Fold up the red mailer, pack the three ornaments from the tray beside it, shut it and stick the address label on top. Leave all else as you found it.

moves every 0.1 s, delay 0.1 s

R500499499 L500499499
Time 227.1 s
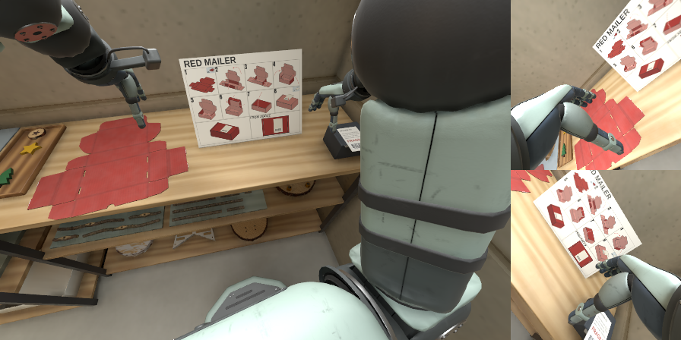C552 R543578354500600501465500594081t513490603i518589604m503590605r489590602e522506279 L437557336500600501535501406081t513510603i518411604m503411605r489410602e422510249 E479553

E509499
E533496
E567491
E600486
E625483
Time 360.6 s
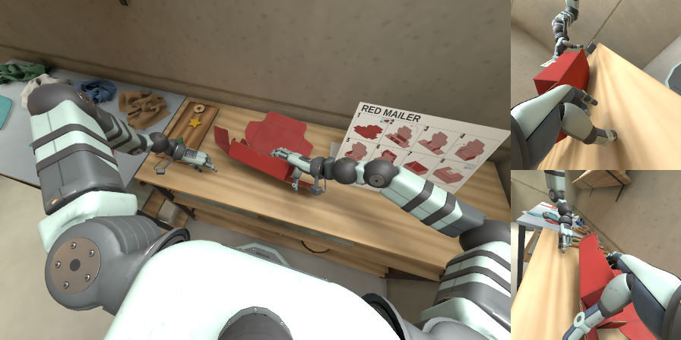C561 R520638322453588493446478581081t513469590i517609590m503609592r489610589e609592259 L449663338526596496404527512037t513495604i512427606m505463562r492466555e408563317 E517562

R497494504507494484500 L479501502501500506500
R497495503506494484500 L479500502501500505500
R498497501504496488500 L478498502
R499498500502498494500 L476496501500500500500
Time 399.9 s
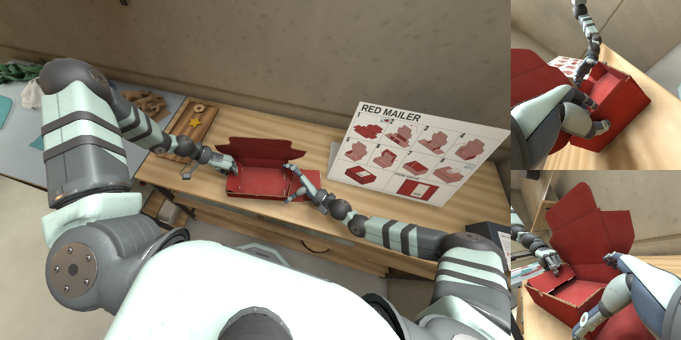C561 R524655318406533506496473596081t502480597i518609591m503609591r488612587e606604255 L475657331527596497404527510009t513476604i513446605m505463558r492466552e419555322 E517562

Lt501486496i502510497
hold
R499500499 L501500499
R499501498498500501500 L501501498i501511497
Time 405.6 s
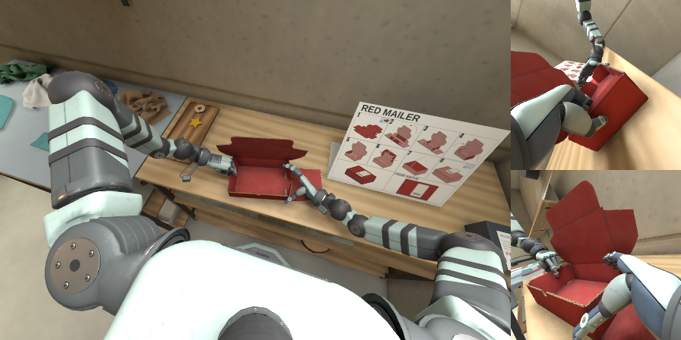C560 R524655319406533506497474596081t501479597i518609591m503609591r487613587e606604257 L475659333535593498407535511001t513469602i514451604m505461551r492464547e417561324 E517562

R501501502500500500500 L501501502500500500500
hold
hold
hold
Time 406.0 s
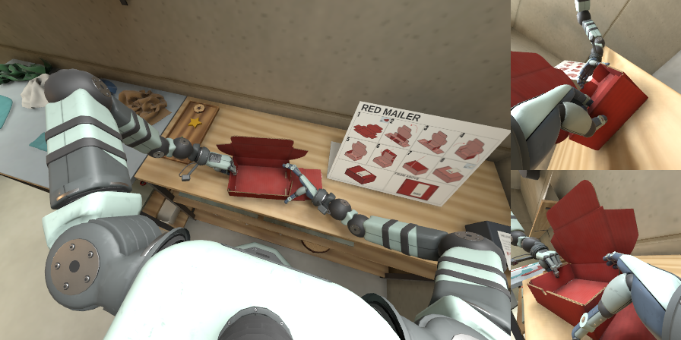C561 R524655318406533506496473596081t502479597i518609591m503609591r488613587e606603255 L475658332535594499407535511000t513468602i514450604m505462552r492464547e417560322 E517562

hold
Lt504472485i505529482
Lt503479490i504523488
Lt502484494i502518492
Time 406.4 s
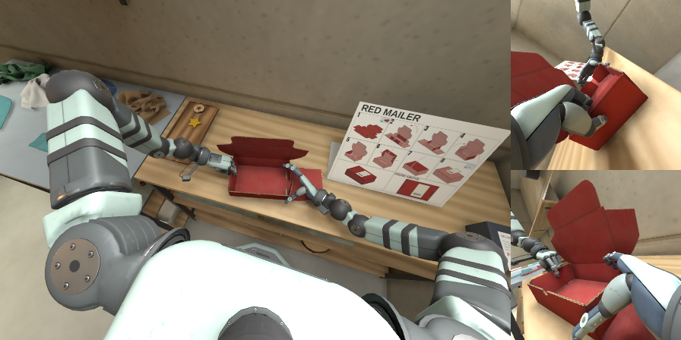C561 R524655318406533506496473596081t502479597i518609591m503609591r487613587e606603255 L475658332535594499407535511000t513468602i514450605m505462553r492464547e417560322 E518562

Lt502488496i502514494
L500503498t502490497i503512495
L499505498t502492498i502510496
L499506498t501493498i501509496
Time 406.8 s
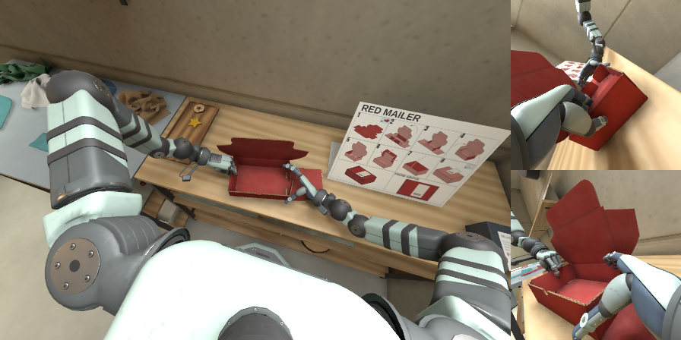C561 R524655318406533506496473596081t502479597i518609591m503609591r487613587e606603255 L475658332536593499407536511001t513469603i514449605m505462552r492464547e417560322 E517562

L499508498t501494498i500508496
L499509498i501508497
L499510498t501495499i501507498
hold
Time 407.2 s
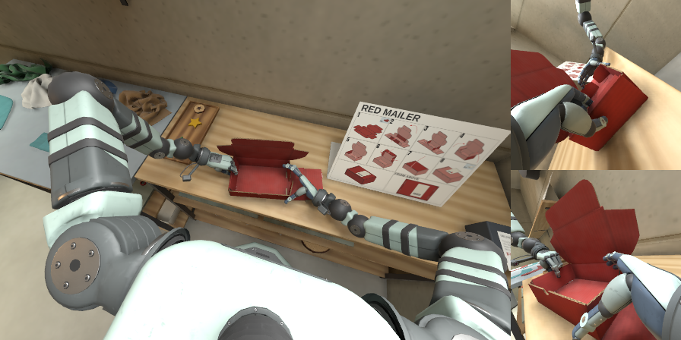C560 R524655318406533506497473596081t502479597i518609591m503609591r486613587e606604256 L475658333536593499408536512002t513470602i513449604m505461552r492464547e417561323 E517562

Li501506498
hold
hold
L498512498t501495499
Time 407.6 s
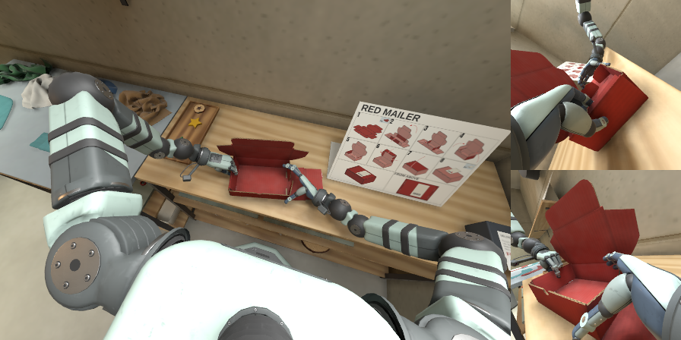C560 R524655318406533506497473596081t502479597i518609591m503609591r486613587e606604256 L475658333537593499408536512003t513470603i514449604m505461551r492464547e417561323 E517562

L498513498
L498514498
L498516498
L498517498
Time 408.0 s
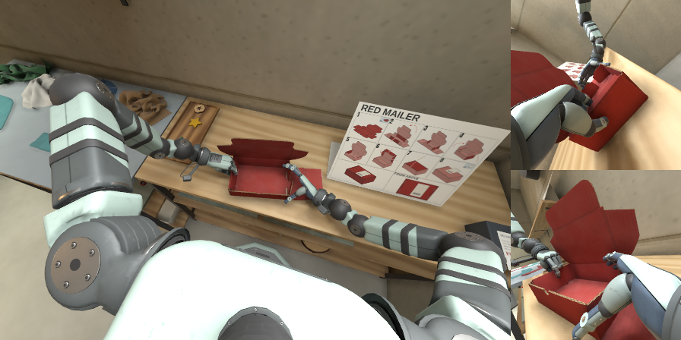C560 R524655319406533506496473596081t502480597i518609591m503609591r486613587e606604256 L475658333537593500408537512003t513471603i514450604m505461551r492464547e417562323 E517562

L498518498
hold
hold
Rt508499500i500492506m500492506r503490507 L497511498t500495499i500501500m500501500
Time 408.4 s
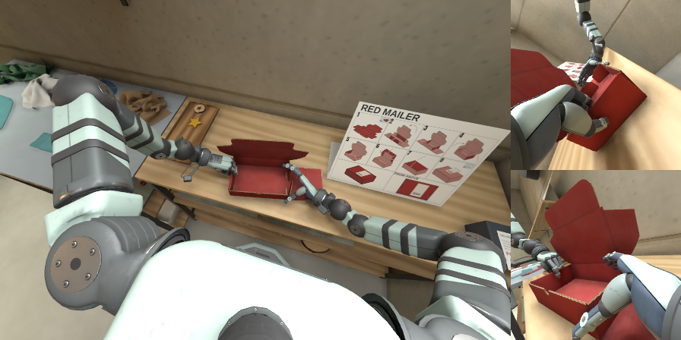C560 R524655319406533506497473596081t502480597i518609591m503609591r486613587e606604256 L476659333537593500408537512003t513472603i514452603m505460552r492464547e417563324 E517562

Rt511494497i500495504m500496504r504491506 L497508498t500498500
Rt509491494i499500500m500501500r504494504 L498504498t500501500i500500499m500500501
R500498500t505491493i500505496m500505496r502500499 L498500498i500499500
R500490499r500502498 L498497498t500501500
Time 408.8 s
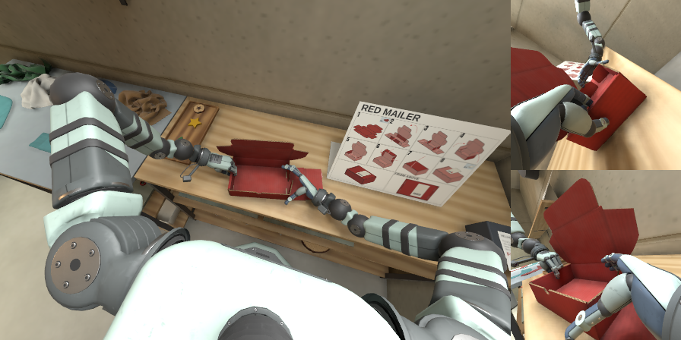C561 R524655318406533506497474596081t512473594i517606593m503607594r491606592e606603255 L475659332536593499407536512005t513473604i514451603m505460553r492464547e417562322 E517562

R501481498500500499500r499503498 L499494498t500501500i500499500
R506479496503499494500r499503498 L499494498t500504500i500497500r500500501
R512482495506498489500 L500494498500500501500
R515486494507498486500r499502499 L503488498499499506500
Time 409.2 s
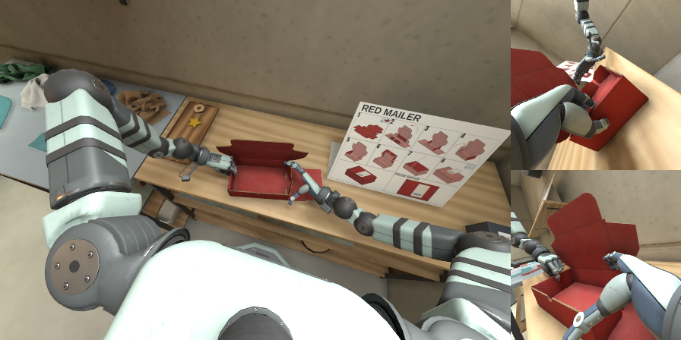C561 R525649317408538506494472596081t513469590i518609591m503610591r490609589e609598254 L475657332535593498407535511008t512475604i514449604m505460553r492464547e416560322 E517562

R516489494507498485500 L506479498498498512500t500503501i499497501m500500502r500502503
R516490493508497485500 L507472497499499515500i499496501m500501504r500502505
R517490493508497485500 L507471497500499515500t500502500i499496501m500503506r500502506
R516490494508497485500 L513481495502493512500t500502500m500502504r500501505
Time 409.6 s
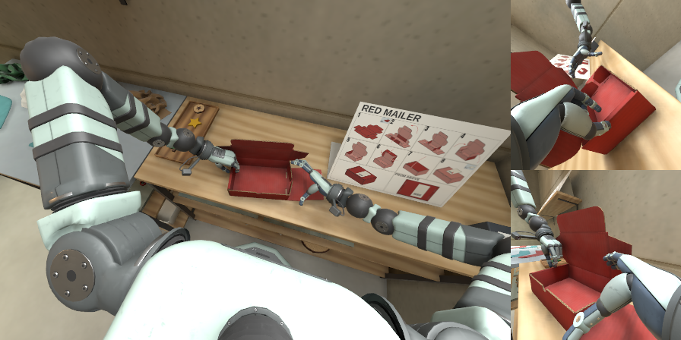C561 R532644315418557508484464592081t513469590i518609591m503610591r489610589e614587250 L476648331520598497402520509013t512478604i513444605m505461556r492466551e422546320 E518562

R515490494508498485500 L520494494503486509500i499498501
R514490494508498484500 L525501492504483507500m500500502r500500502
R515491494507497484500 L526502493504482506500i500499500
R516491494507497485500 L526502492504482506500
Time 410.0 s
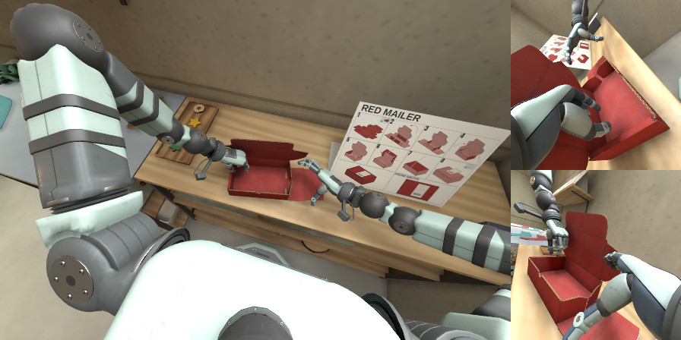C561 R539641313433573513472459587081t513469590i518609591m503610591r489610589e618578245 L485646329507600504401507490015t512480604i512441606m505463560r492466555e431536319 E518562

R514491493507498486500 L525504492504482506500m500500502
R508494495505499491500 L521514493504486505500
L515526495503490504500
L507533499
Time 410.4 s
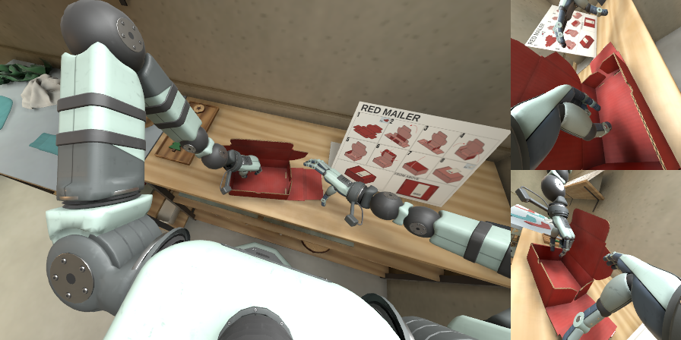C561 R544638311445582517463458583081t513469590i518609591m503610591r489610589e620572240 L494650327497599510405500468015t512480604i513441605m505463562r492466555e445536322 E517562

L501534500501498500500
L498529499
L499522498
L499517499500500500500
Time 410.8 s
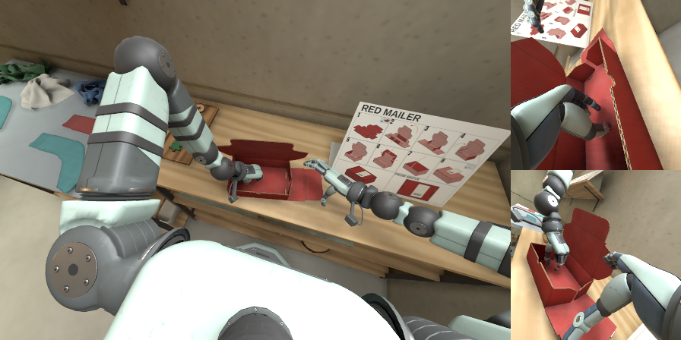C561 R544638311445582517463458583081t513469590i518609591m503610591r489610589e620572239 L495663326496599511407500465015t512480604i513441605m505463562r492466555e451549326 E518562

L500514499
L499509499
Lt501496500i500501500
Lt502491499i501507499m500500499r500500498
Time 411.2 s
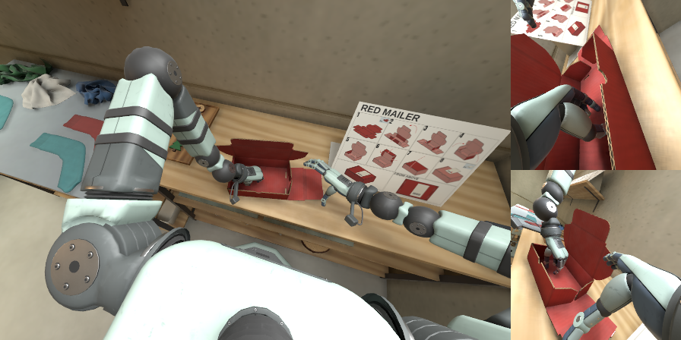C560 R544638312445582517463458583081t513469590i518609591m503610591r489610589e620572241 L496666327496599511407500464016t511481604i512442605m505463562r492466555e452554328 E517562

Lt502485497i502512497m500500497
L497509499t503483496i503514496r500500497
Lt503484496i502511497m500500497
Lt503502501i499490503m500500503r500500502
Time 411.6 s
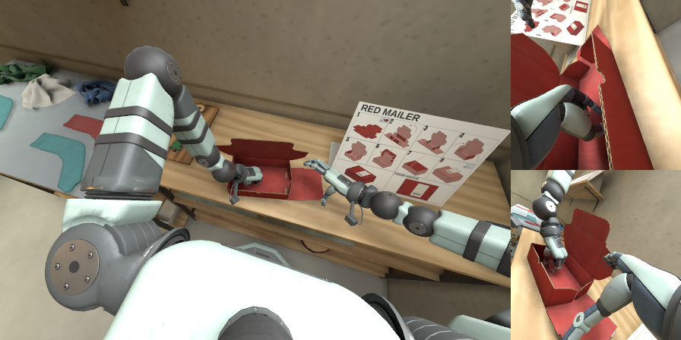C560 R544638312445582517463458583081t513469590i518609591m503610591r489610589e620572241 L495666327495599510407499464006t510477603i515454602m506463559r492466553e452553328 E517562

R500500503 Lt503504502m500501503
Lt504505502
Li498489502m500500501
Lt504502502i498489502
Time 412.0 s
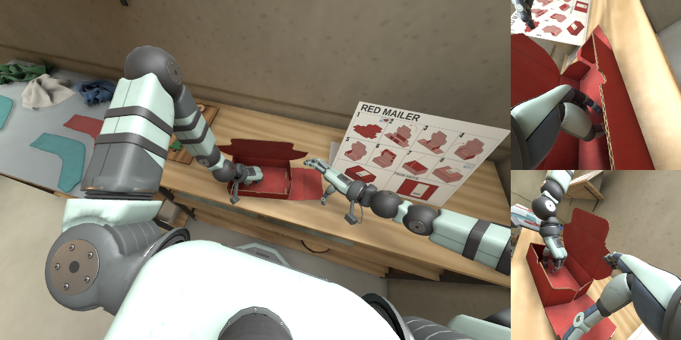C560 R544638312445582517463458583081t513469590i518609591m503610591r489610589e620572241 L496666327495599511407499464011t511480604i514449604m506464562r492466555e452553328 E517562

Lt505502502i498488502
Rt500501500i500499501m500499501 Li498488502
Rt500504504i498495505m500487505r500492504 Li499490501
Rt500511509i496488510m500451501r500461508 Lt506501501i499491501
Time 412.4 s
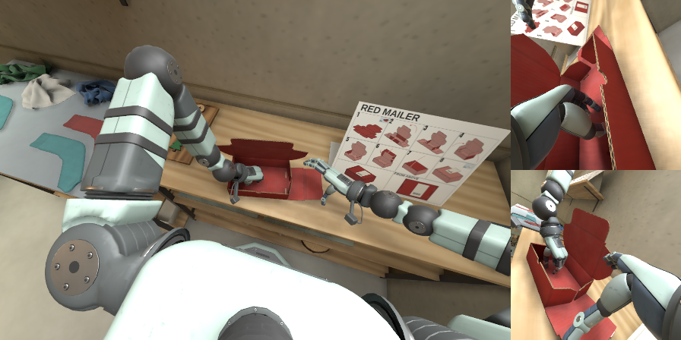C560 R544638312445582517463458583081t513470590i518609591m503609592r489610589e620572241 L496666327496599511407500464015t511480605i512442605m506464562r492466555e452553328 E518562

Rt501516511i496483511m501433481r501431490
Rt500516509i497484509m502444468r502435470
Rr502462463 Lt506501500
Lt507501500
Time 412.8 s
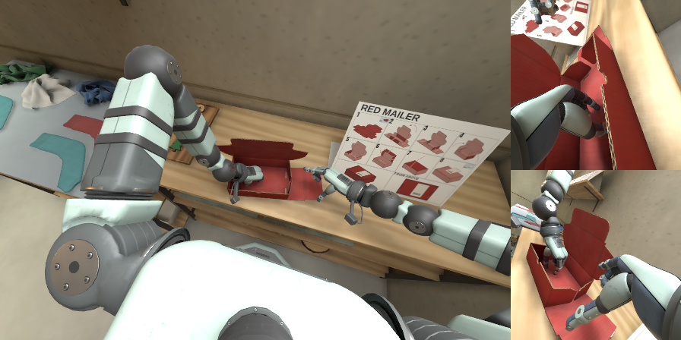C560 R544638312445582517463458583067t513486602i513591603m504541573r490539575e620572241 L496666327496599511407500464016t511480605i512439605m506464562r492466555e452553328 E517562

Rm500498494r501498490 Li500495501
Rr500499495
R496501502502502497500t500508501i500496501m500500498r500500496 Lt507500500i499496501
R492504507507505493500t500511498i500493502r500500497
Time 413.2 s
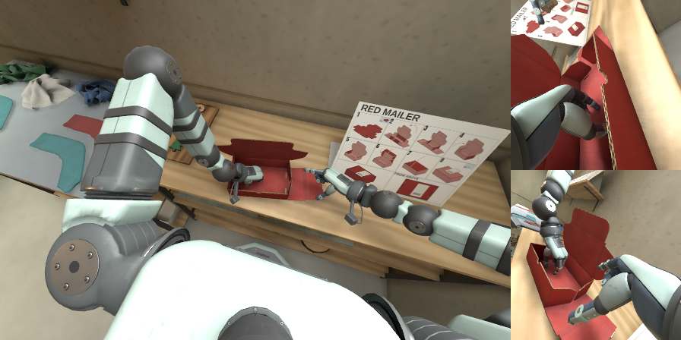C560 R544638312445582518463458583061t513489603i513589604m505537563r492534558e620572241 L496666327496599511406500465017t512481605i513440605m506464562r492466555e452553328 E518562

R488507510511508490500t500514492i500491498 Lt507499500
R487508511513509489500t500512488i500490493e494519514 Lt508499500
R487508511513509489500t500510489i499490489 Lt508498500i500496501
R487508510513509490500t500504495i500491489
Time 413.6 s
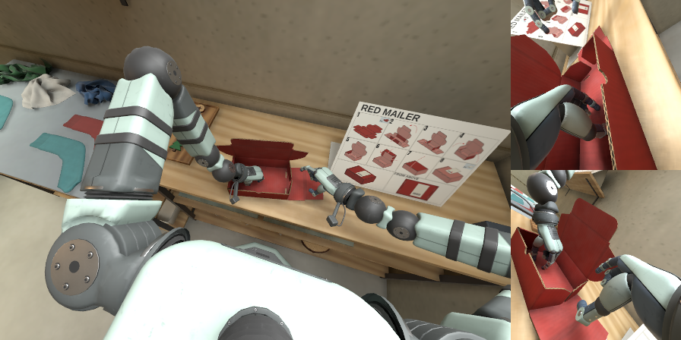C560 R541642317461585536465450580038t513506595i513576601m505537563r492534556e619577246 L496666327497599511406501465017t512482604i512440605m506464562r492466555e452554328 E518562

R489505512511508491500t500503497i500496494
R492499516508507493500t500501499i500498497 Lt508497500
R496496522505505495500t500505499i500496501m500500499r500500499 Li499497501
R499499527t499500500i500499499r500500499
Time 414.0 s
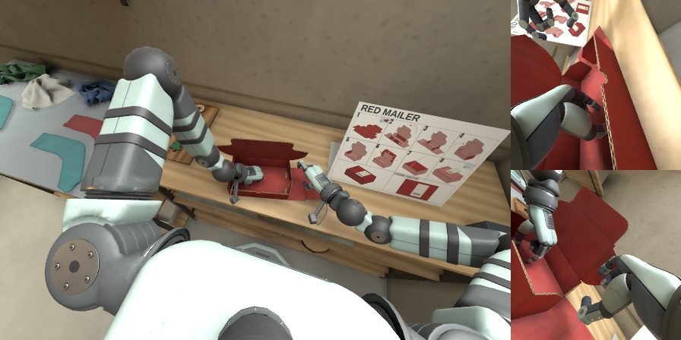C560 R537643323475583551467444576031t513510591i513570592m505537563r492534556e614586253 L496666327497599511406501465017t512482604i513440605m506464562r492466555e452554328 E517562

R502502530t500503499i500498499 Lt508496500
R503503531t500499500i500500498r500500501 Lt508496500i499497501
R503503531i500500499r500500501
R502503530e491499514
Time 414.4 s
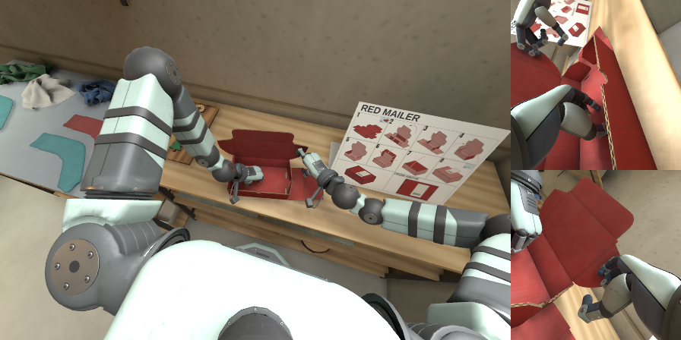C560 R538643336477582552467443576027t513512591i513567591m505537562r492534555e611584260 L496666327497599511406501465016t513481605i512441606m506464562r492466555e452554328 E517562

R502503531t500499500i500501500e491500513 Lt508496500
R503504531e490502513 Li500498500
R501501517i499502500e494500508
R499498491500500500500
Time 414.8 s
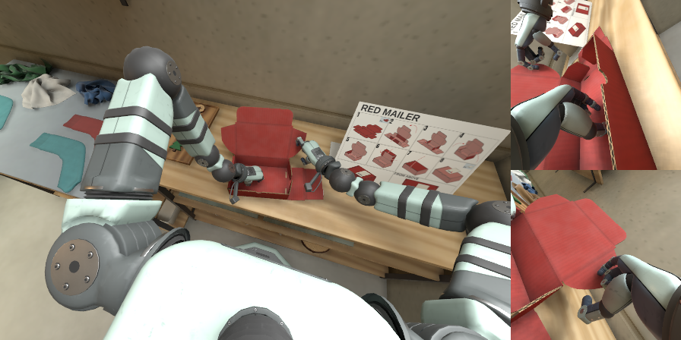C560 R540644348477582552468443576028t513511591i513567591m505537562r492534556e607584266 L496666327497599511406501465016t513480605i512440606m506464562r492466555e452554328 E517562

R497496471 Lt507496500
R497496463 Li499499500
R496496465
R497496470 Li499500500
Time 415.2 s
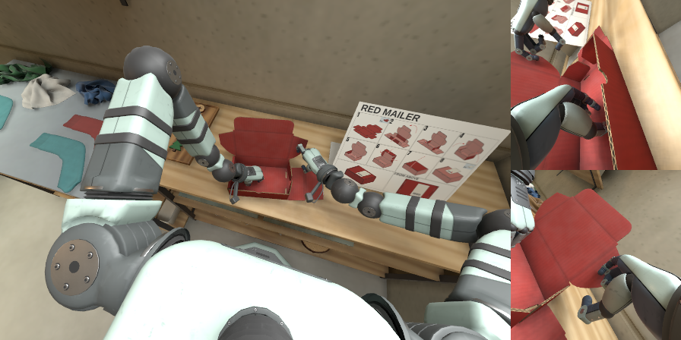C560 R538643337477582552467443575029t513511591i513569591m505537562r492534556e610584262 L496666327496599511406500465016t513480605i513440606m506464562r492466555e452553328 E517562

R498498479i500499500
R498499490 Lt507496499
Li500501500
Lt506497499
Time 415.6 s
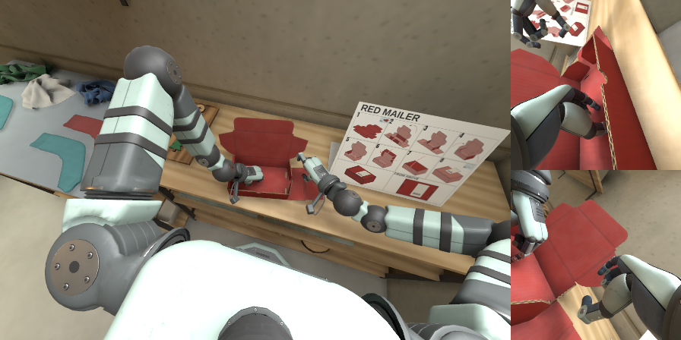C560 R538642329477582552467443576029t513511591i513568591m505537562r492534556e612584258 L496666327496599511406500465016t513480605i512440605m506464562r492466555e452553328 E517562

Li500501500
Li500501500
R502501500500499500500 Lt506495500i500501500
R512508494497495498500
R523516488493491496500e512486482
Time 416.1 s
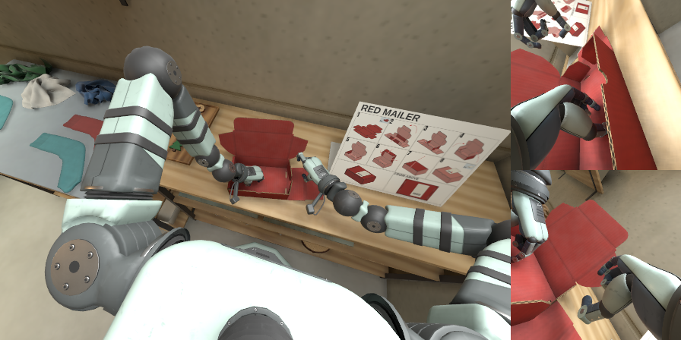C560 R538642329476582552467443575029t513511591i513568591m505537562r492534556e612584257 L496666327497599511406501465016t513481604i512441605m506464562r492466555e452553328 E517562

R532521484490488494500e514482477 Li500502500
R532525483489487494500
R515532491492489495500 Li500503500
R495536501495492497500 L497510499t505495500
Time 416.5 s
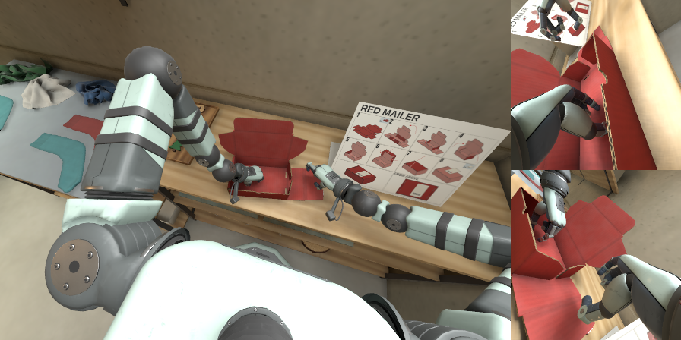C560 R549651323476590537451455575029t513511591i513568591m505537562r492534556e617578250 L496666327496599511406500465016t513480605i512440605m506464562r492466555e452554328 E517562

R482531512498495499500
R479520518
R477510518500502500500
R474504514500505500500 Lt505494499
